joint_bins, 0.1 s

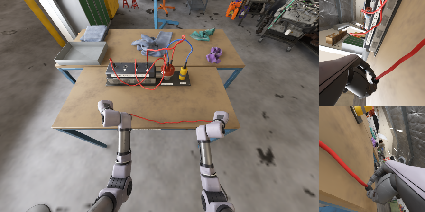R joints 5 3 99 -40 -63 12, 514 -411 33, 6 -59 -81, 95 -23 23, 2, tips 13 34 124, 21 57 125, 5 44 63, -12 42 56, -27 38 52. L joints 15 -8 100 -43 -67 -5, 558 348 92, 9 60 -79, -98 -11 -19, 1, tips 13 -36 123, 22 -60 125, 5 -44 63, -12 -42 57, -27 -39 52. Torso joints 399. Base. Head 0 59. Camera 228 0 697, 51 0 -86, 0 -100 0

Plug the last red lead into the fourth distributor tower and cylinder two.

127 135 134 141 125 136 0 128 128 128 128 128 128 128 128 128 128 128 128 128 128 128 138 126 134 138 117 122 0 129 129 128 128 128 128 128 127 128 128 127 127 128 127 127 128 128 128 128 128 128
